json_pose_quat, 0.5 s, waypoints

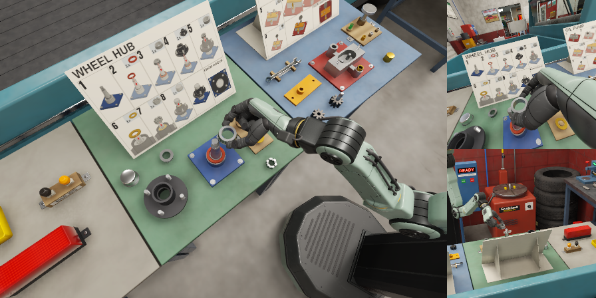R 670 66 170, 56 45 -69, 62 -78 0, 25, tips 20 26 149, 20 86 150, 8 54 76, -13 51 68. Camera 555 319 709, 18 -35 -92, -87 -49 1
{"arm": {"position": [0.670, 0.066, 0.170], "rotation": [0.132, -0.868, -0.304, -0.370], "gripper": 0.025, "thumb": [0.020, 0.026, 0.149], "index": [0.020, 0.086, 0.150], "middle": [0.008, 0.054, 0.076], "ring": [-0.013, 0.051, 0.068]}}

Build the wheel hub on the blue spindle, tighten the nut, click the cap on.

{"arm": {"position": [0.695, 0.090, 0.165], "rotation": [0.153, -0.850, -0.349, -0.363], "gripper": 0.010, "thumb": [0.022, 0.045, 0.145], "index": [0.023, 0.066, 0.145], "middle": [0.008, 0.055, 0.076]}}
